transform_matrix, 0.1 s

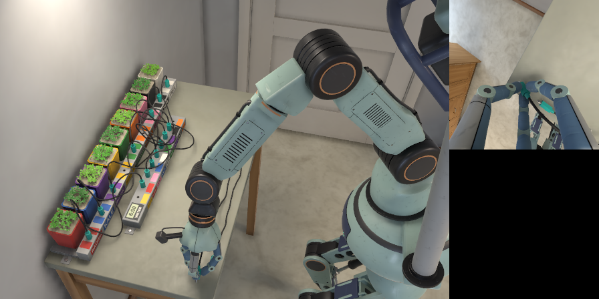R 399 317 896, 0 36 -93, -1 -93 -36, 10, tips 0 -13 144, 11 6 144, -12 6 144. Base. Camera 214 810 1909, 16 -65 -74, -97 -23 0
matrix: 1.000 -0.014 0.004 0.399 -0.015 -0.934 0.357 0.317 -0.001 -0.357 -0.934 0.896; gripper: 0.010; thumb: 0.000 -0.013 0.144; index: 0.011 0.006 0.144; middle: -0.012 0.006 0.144
base: 0.000 0.000 0.000

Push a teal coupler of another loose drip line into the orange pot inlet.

matrix: 1.000 -0.005 0.002 0.401 -0.006 -0.936 0.353 0.315 0.000 -0.353 -0.936 0.902; gripper: 0.000; thumb: 0.000 -0.003 0.140; index: -0.004 -0.002 0.135; middle: 0.003 -0.001 0.136
